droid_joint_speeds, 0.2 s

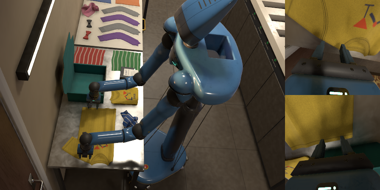R joints -19 21 76 -1 -94 109, 550 -58 52, 6 0 -100, 100 -1 6, 50. L joints 13 21 76 1 -94 77, 562 327 49, 6 0 -100, -100 0 -6, 50. Torso joints 733. Base. Camera 417 1044 1653, -11 -61 -79, -99 1 13

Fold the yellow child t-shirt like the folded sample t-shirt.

[0.04, 0.18, -0.51, 0.08, 0.14, -0.03, 0.47, -0.01, 0.08, -0.30, -0.04, 0.05, 0.01, 0.47, 0.000, 0.000, 0.000, 0.00]
